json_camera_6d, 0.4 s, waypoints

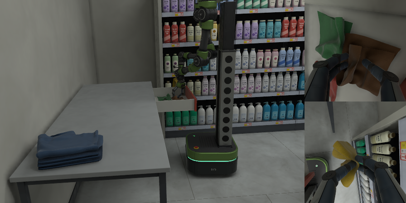R 279 -263 2895, -19 77 62, -3 -63 78, 0, tips 0 -5 144, 12 8 146, -12 8 146. L 236 -57 2656, -38 89 25, 90 29 33, 31, tips 0 25 146, 12 -24 147, -12 -24 147. Base. Camera 1452, -4 -95 -30
{"right": {"position": [0.279, -0.263, 2.895], "rotation": [-0.982, -0.129, -0.138, -0.026, -0.631, 0.775], "gripper": 0.000, "thumb": [0.000, -0.005, 0.144], "index": [0.012, 0.008, 0.146], "middle": [-0.012, 0.008, 0.146]}, "left": {"position": [0.236, -0.057, 2.656], "rotation": [-0.218, -0.350, 0.911, 0.899, 0.291, 0.327], "gripper": 0.031, "thumb": [0.000, 0.025, 0.146], "index": [0.012, -0.024, 0.147], "middle": [-0.012, -0.024, 0.147]}, "base": [0.000, 0.000, 0.000]}

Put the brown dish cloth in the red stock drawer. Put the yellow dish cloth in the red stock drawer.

{"right": {"position": [0.279, -0.264, 2.895], "rotation": [-0.983, -0.122, -0.137, -0.029, -0.635, 0.772], "gripper": 0.001, "thumb": [0.000, 0.022, 0.127], "index": [0.012, -0.014, 0.135], "middle": [-0.012, -0.013, 0.136]}, "left": {"position": [0.236, -0.057, 2.656], "rotation": [-0.217, -0.350, 0.911, 0.899, 0.291, 0.326], "gripper": 0.013, "thumb": [0.000, 0.015, 0.146], "index": [0.012, -0.014, 0.147], "middle": [-0.012, -0.014, 0.147]}, "base": [0.000, 0.000, 0.000]}
